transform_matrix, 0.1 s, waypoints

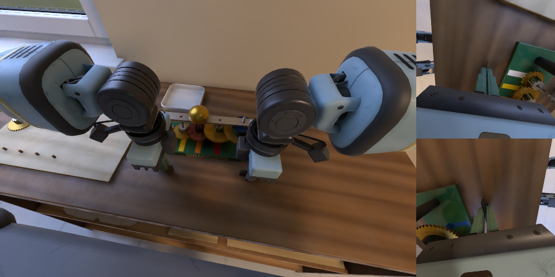R 410 -58 835, 0 0 -100, -100 -5 0, 7. L 400 152 832, 1 -1 -100, 100 4 1, 1. Base. Head 9 52. Camera 218 12 1196, 60 10 -79, 16 -99 0
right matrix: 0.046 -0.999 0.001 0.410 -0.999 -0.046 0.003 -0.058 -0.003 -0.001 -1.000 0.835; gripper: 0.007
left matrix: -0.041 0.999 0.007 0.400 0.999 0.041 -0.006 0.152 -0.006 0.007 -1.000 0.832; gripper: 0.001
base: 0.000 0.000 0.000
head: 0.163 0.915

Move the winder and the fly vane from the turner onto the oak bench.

right matrix: 0.045 -0.999 -0.006 0.411 -0.999 -0.045 0.007 -0.058 -0.007 0.005 -1.000 0.833; gripper: 0.001
left matrix: -0.046 0.999 0.008 0.401 0.999 0.046 -0.007 0.153 -0.007 0.008 -1.000 0.830; gripper: 0.000
base: 0.000 0.000 0.001
head: 0.161 0.915
